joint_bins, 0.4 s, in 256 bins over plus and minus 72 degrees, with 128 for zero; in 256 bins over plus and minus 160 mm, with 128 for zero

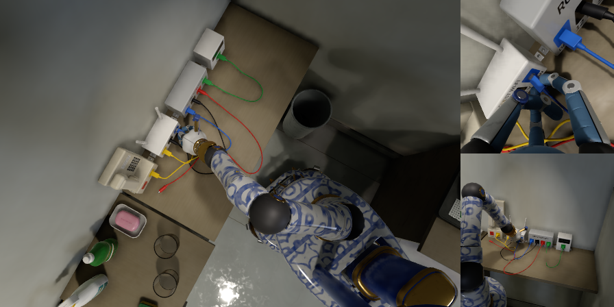R joints -46 41 -28 113 -20 -13 -153, 620 202 47, 67 13 -73, -64 -38 -66, 21, tips 0 29 102, 14 5 147, -12 3 146. Torso joints 529. Base. Camera 332 203 1360, 9 -7 -99, -64 -77 -1

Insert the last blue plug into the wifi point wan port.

127 128 126 128 125 128 132 34 128 128 128 148 135 136 105 137 135 128 128 128 128
